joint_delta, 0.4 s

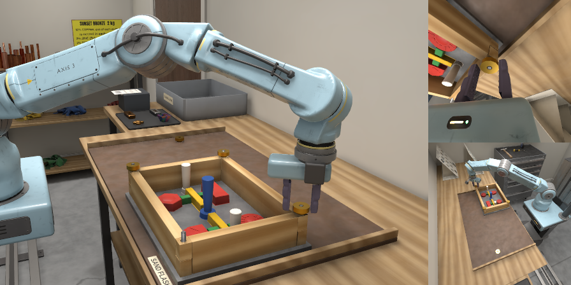R joints 29 64 -27 49 1 86 50, 598 -437 102, 1 0 -100, 81 -59 0, 37. Torso joints 519. Base. Camera 161 -979 445, 39 86 -32, 91 -41 1

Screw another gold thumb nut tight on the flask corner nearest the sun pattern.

R527474618528404462053500 B500500500
